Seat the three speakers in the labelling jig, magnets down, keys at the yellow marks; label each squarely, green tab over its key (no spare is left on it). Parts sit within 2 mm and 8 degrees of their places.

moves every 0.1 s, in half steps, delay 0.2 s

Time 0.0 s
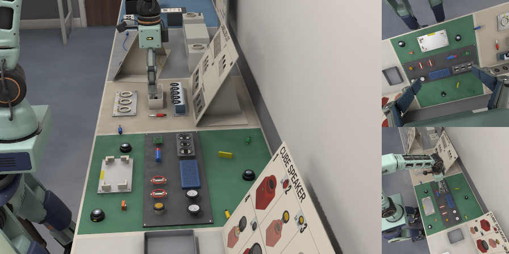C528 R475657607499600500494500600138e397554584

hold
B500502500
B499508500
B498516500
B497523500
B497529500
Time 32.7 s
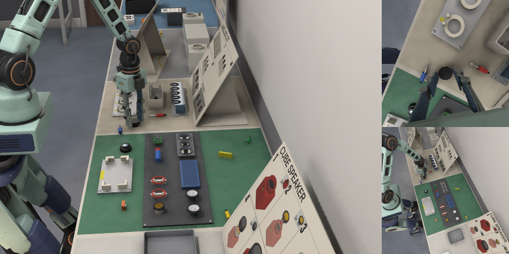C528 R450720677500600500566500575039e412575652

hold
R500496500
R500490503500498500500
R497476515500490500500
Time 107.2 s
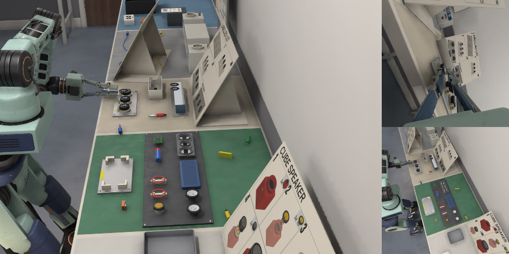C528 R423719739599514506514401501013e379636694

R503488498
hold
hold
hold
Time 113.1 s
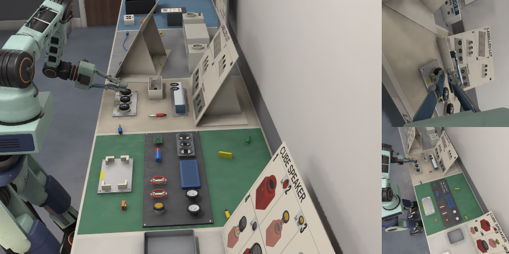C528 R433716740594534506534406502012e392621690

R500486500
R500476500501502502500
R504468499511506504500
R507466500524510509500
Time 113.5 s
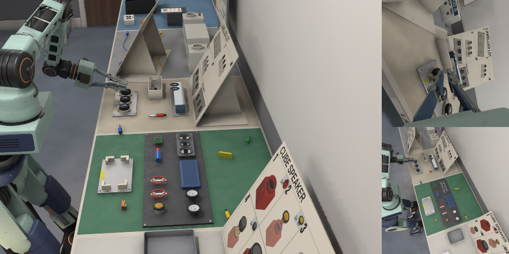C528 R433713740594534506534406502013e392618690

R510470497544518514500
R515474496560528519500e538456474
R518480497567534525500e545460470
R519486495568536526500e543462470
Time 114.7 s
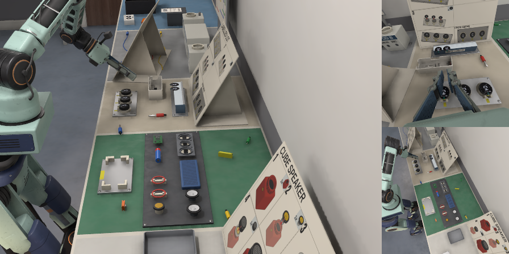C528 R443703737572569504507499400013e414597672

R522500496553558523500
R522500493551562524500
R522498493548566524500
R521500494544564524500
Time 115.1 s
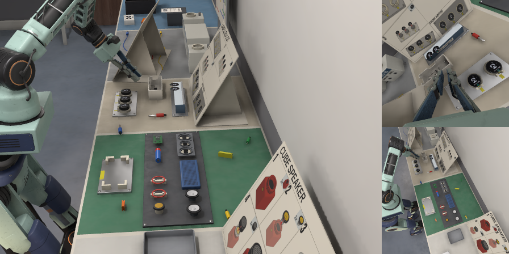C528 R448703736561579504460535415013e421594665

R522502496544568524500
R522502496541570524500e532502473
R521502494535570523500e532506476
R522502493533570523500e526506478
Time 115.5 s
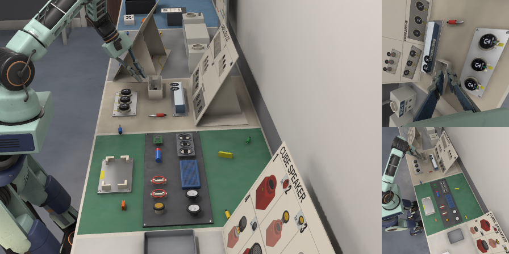C528 R453703735548588503420545461013e427594660

R521502494531572521500e523506480
R519504495530574523500
R521504494525576523500
R521506494523576523500
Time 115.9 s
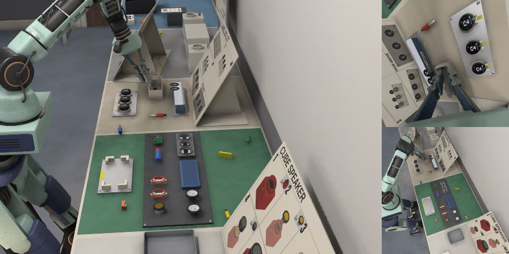C528 R457704734534594502407533519013e432595655

R521506494519578521500
R519506495516578521500e521522491
R519508495513578520500
R521510494511578521500
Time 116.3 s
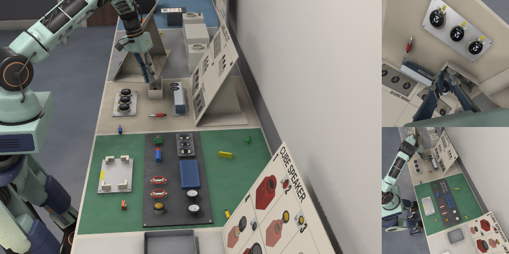C528 R461705733519598501432512572013e436599654

R516512495507576520500
R514514495503568518500
R509512498503548513500
R506508498502528509500
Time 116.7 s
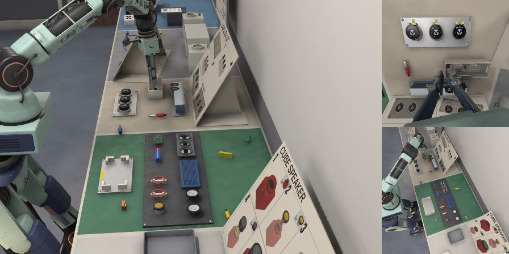C528 R465707732504600500481501598013e439604654

R504504499500514503500
R503502500500504500500
hold
hold
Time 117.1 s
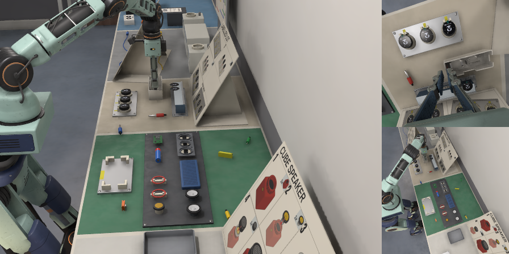C528 R466709732500600500494500600013e440606654

hold
R500510500500500500513
R501520502500498500500
R501532504
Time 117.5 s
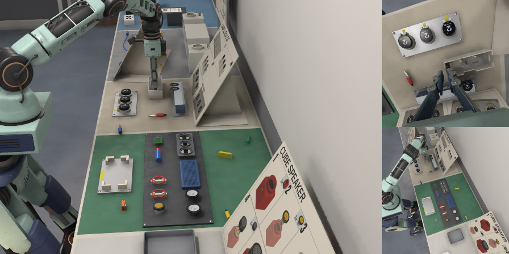C528 R466709731500600500494500600013e440606654

R501536504
R501528502
R500518500e507512500
hold
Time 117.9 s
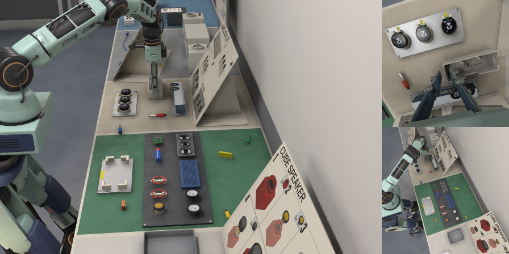C528 R466716732500600500493500600026e441610656

hold
R500500500
hold
R502500499500500500474
hold
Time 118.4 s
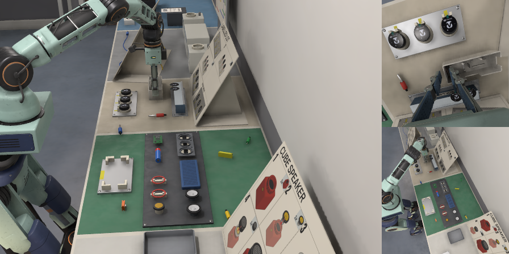C528 R466717732500600500493500600026e442611656

R500500500
hold
hold
hold
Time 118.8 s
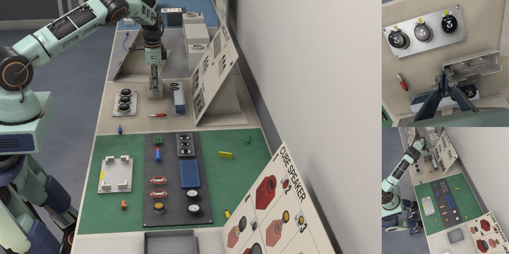C528 R466717732500600500493500600002e442611656

hold
R499498498
R501496494
R503496480
R503496465
R504496449
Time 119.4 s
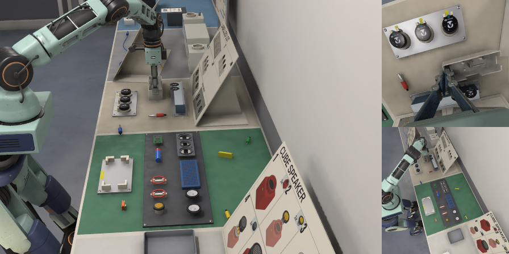C528 R466717730500600500493500600002e442609654

R504498439
R504498436
R504498439
R504502452
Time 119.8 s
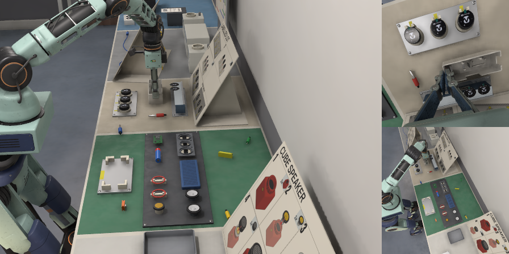C528 R467716718500600501493499600002e444601645

R503504470e509494478
R502504483
R501504492
hold
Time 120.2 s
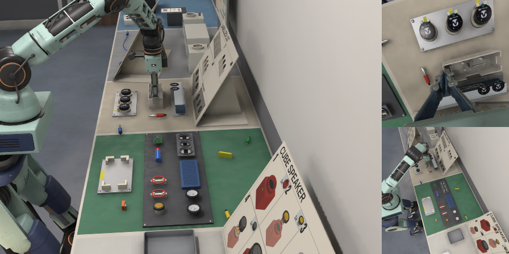C528 R468717710500600500493500600002e445599640

R500500500
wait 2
R500500500500500500540
R500500500500500500540
R500500500500500500540
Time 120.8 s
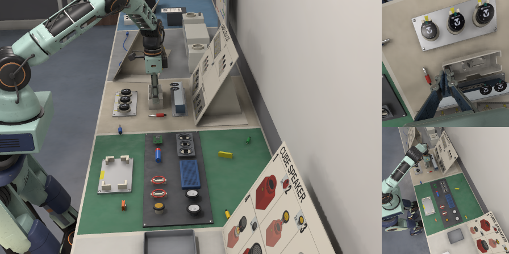C528 R468717710500600500493500600002e445599640

R500500500500500500538
hold
hold
hold
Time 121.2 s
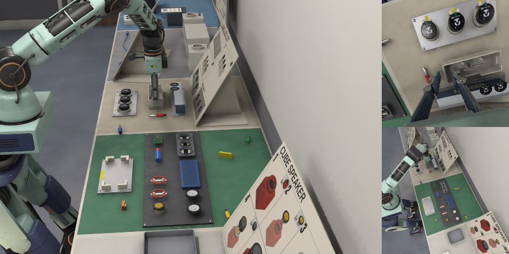C528 R468717710500600500493500600046e445599640

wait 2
R500498500
R500490500
R500478500
R499466498
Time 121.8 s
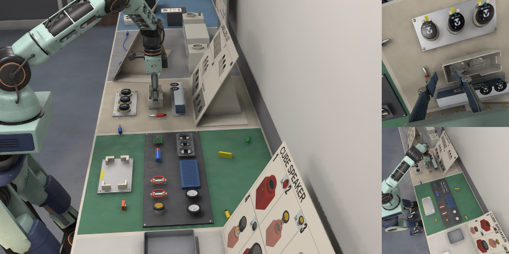C528 R468716710500600500493500600050e445598640

R499454496
R497444487
R491440474
R488434461
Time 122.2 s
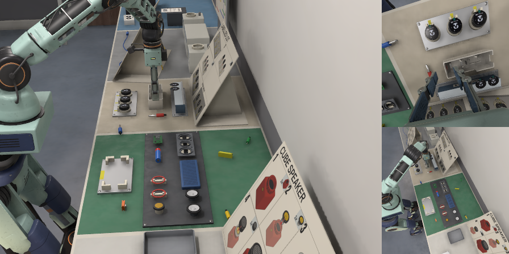C528 R468707709500600500493500600050e443592637

R487432447e476448445
R486432443e472448441
R485436444e469450446
R488446454e471458459
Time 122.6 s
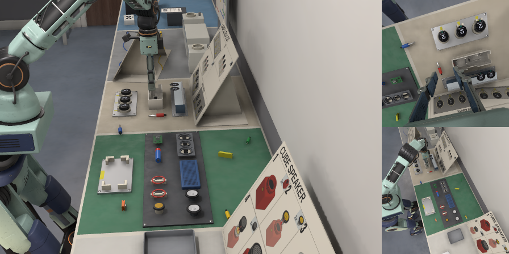C528 R465692699501600501493499600050e437581626

R490462467e478472471
R497478482
R498494494
hold
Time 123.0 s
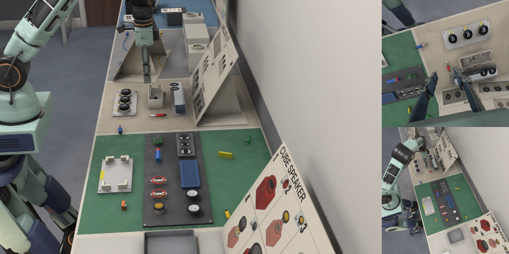C528 R463683691500600500493500600050e432574619

hold
hold
hold
hold
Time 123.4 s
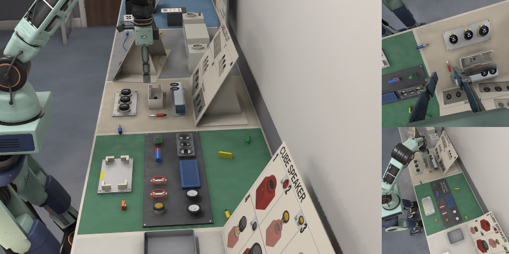C528 R463683691500600500493500600050e432574619

hold
hold
hold
hold
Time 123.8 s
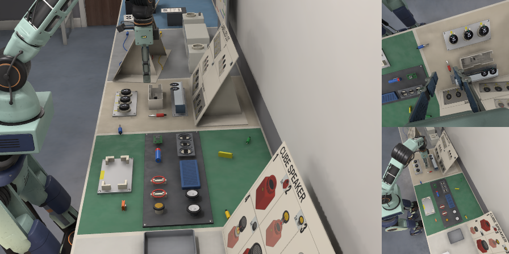C528 R463683691500600500493500600050e432574619

hold
hold
hold
hold
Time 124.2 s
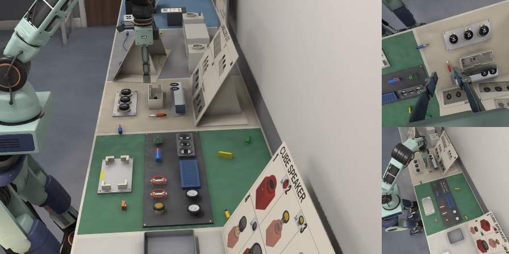C528 R463683691500600500493500600050e432574619

done
